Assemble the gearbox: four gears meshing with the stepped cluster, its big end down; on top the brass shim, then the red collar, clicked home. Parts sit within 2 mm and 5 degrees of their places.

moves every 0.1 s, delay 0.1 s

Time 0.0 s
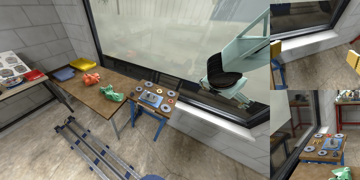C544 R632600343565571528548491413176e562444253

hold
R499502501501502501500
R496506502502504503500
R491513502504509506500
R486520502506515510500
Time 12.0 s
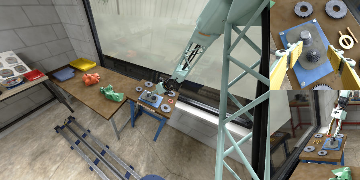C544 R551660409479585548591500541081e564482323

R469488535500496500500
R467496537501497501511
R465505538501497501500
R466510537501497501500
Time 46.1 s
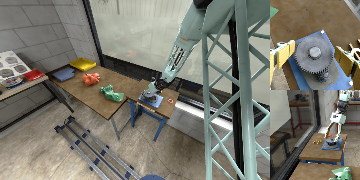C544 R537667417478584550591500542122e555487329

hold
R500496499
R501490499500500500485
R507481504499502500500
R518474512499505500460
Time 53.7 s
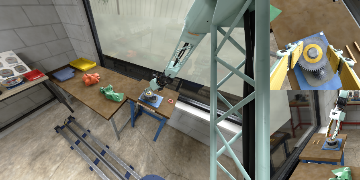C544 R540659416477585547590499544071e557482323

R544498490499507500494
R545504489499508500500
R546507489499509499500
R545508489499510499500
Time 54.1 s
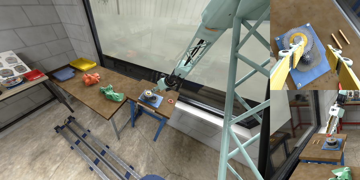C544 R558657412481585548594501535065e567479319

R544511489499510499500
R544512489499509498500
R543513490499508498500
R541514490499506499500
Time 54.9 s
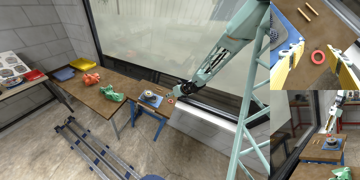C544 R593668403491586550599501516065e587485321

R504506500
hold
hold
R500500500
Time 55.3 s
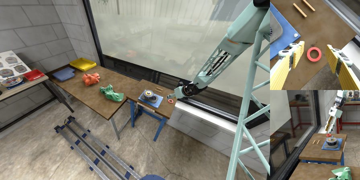C544 R596671402492586550599500515065e590487322

hold
R500501500
R500504500
R501508500
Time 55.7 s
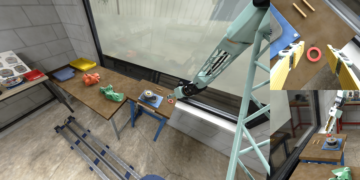C544 R596671402493587550599500515065e590487323

R501513501
R501515500
R501515500
R501512500
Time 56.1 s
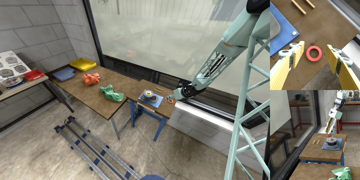C544 R596677402492587549599500515065e591492327

R500508500
R500505500
hold
hold
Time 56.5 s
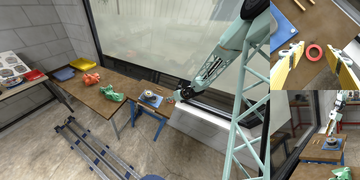C544 R597680402492587550599500515065e592494329

hold
R500500500500500500471
hold
hold
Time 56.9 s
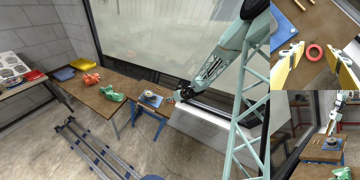C544 R596680402493587549599500515059e592494329

hold
hold
hold
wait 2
R499492500
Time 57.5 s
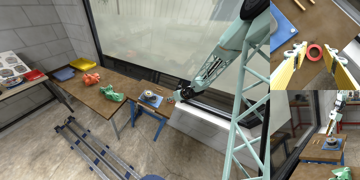C544 R597680402493587549599500515048e592494329

R497484501
R483476503500497500500
R469473508500495500500
R458472510499493500500
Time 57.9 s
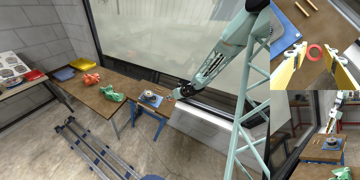C544 R591673403491586550598500518048e589489325

R454475511499491500500
R451479512500490501500
R450481512501489501500
R450483512501489501500
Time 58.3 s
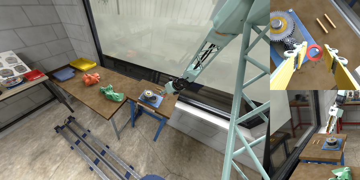C544 R569661409485587547595498532048e572480320

R450485512500490502500
R452488512500491502500
R455491511500493502500
R461496510501495502500
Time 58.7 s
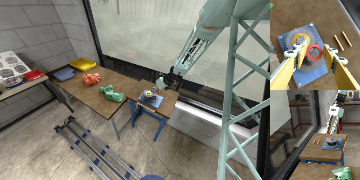C544 R548655414479587545590499543048e561478319

R469501507
R479506505
R489509503
R496507502
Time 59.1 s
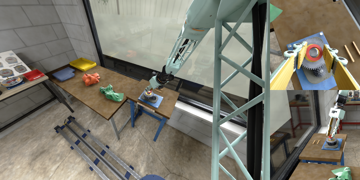C544 R538657416478587545589500545048e555481322

R499503501
R500501499
hold
hold
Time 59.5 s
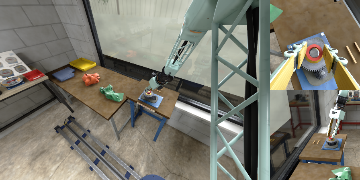C544 R537658416477586545589500546048e555481323

R500500500
hold
R500503500
R500505500
R500507500
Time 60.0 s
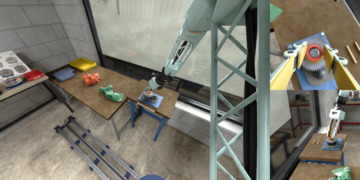C544 R537660416477586545589500546048e555482324

R501507500
R501507500500500499500
R500507500
R500506500
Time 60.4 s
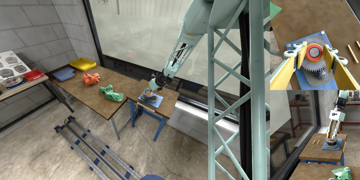C544 R537662416477587545589500546048e555484325

R500507500
R500509500
R500510500
R500510500
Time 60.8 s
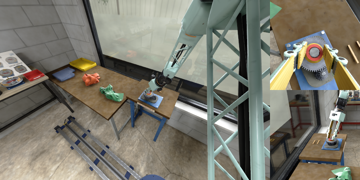C544 R537663417478586545589499546048e555484326

hold
R500509500
hold
hold
R500504500
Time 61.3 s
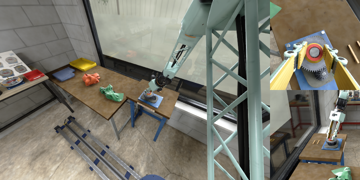C544 R537664417477586545589499546048e555485327

R500501500499500500510
R500500500499500500509
hold
hold
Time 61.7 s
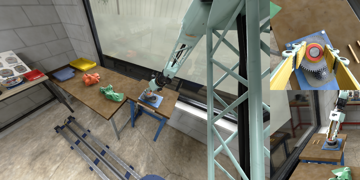C544 R537663416477587544589500546058e555484326

R500499500
R500494501
R499489501
R500491501
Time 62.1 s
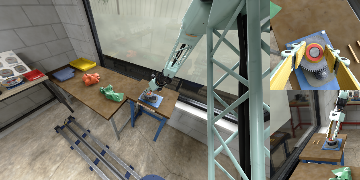C544 R537662417477587544589500546057e555483325

hold
hold
R499500500500500500478
hold
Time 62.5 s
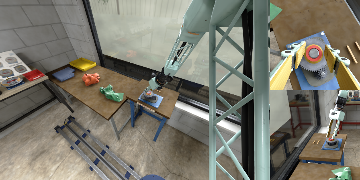C544 R537660417478587544589500546057e555482324

R500500500
hold
hold
hold
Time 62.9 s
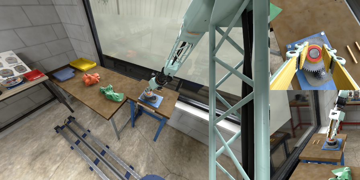C544 R537660417478587544589500546035e555482324

R500501500
R500503500
R500505500
R500506500
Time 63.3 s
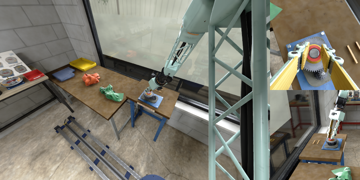C544 R537661417478587544589500546035e555483324

R500507500
R500509500
R500510500
R500511500
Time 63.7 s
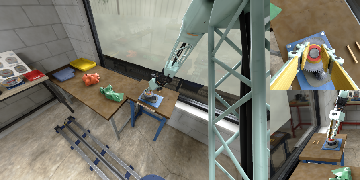C544 R537661417477586545589500546035e555483325

hold
hold
R500505500
R500500500500500499522
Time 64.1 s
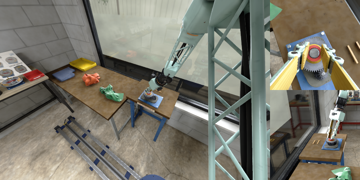C544 R537661417477587545589500546035e555483325

R500499500
R500499500500500500500
hold
hold
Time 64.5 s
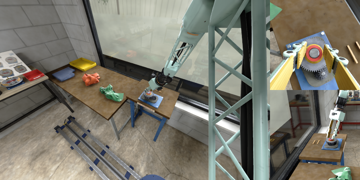C544 R537661417477587545589500546057e555483325

hold
R500501501
R500503500
R500506499
hold
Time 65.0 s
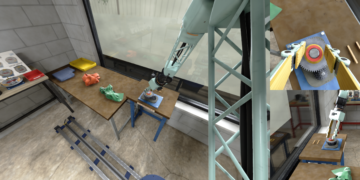C544 R537662417477587545589500546057e555484325

hold
hold
R501501500500500500479
hold
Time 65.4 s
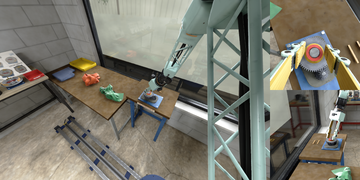C544 R537663416477587545589500546057e555484326

R500500500
hold
hold
hold
